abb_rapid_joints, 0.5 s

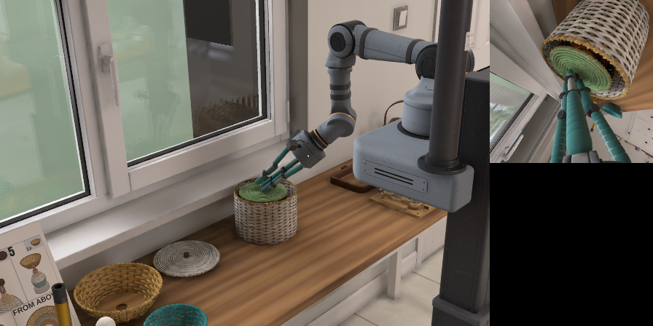R joints 66 -64 79 105 -28 -62 103, 590 10 154, 54 55 -65, -46 -45 -76, 19. Torso joints 931. Base. Camera -596 1161 929, 68 -62 -39, -69 -73 -4
MoveAbsJ [65.7,-64.1,78.8,105.5,-28.0,-61.7,103.3], vmax, fine, tool0;
g_MoveTo 19.4;
Set_torso [930.8];
Set_base [0.0,0.0,0.0];

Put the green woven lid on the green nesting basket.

MoveAbsJ [65.4,-63.8,82.0,103.6,-26.8,-62.8,102.3], vmax, fine, tool0;
g_MoveTo 14.1;
